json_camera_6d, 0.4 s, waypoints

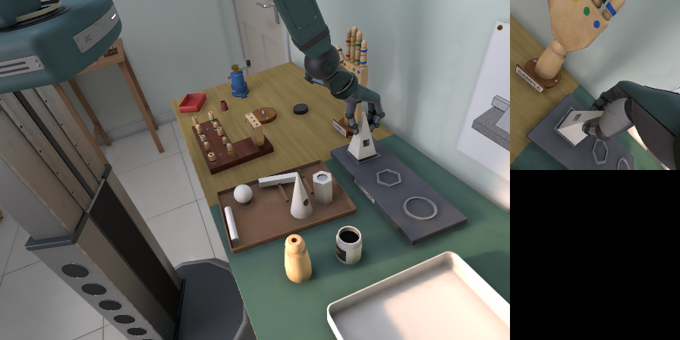R 282 -111 816, 18 80 57, 93 -32 16, 21, tips 15 29 124, 21 65 125, 4 65 125. Camera 602, -17 -74 -65
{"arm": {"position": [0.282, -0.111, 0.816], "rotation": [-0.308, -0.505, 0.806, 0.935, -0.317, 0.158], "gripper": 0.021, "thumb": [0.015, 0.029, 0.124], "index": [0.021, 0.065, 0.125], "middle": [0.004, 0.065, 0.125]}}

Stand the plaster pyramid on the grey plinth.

{"arm": {"position": [0.287, -0.112, 0.819], "rotation": [-0.305, -0.506, 0.807, 0.935, -0.320, 0.153], "gripper": 0.006, "thumb": [0.015, 0.048, 0.118], "index": [0.020, 0.054, 0.121], "middle": [0.005, 0.058, 0.122]}}
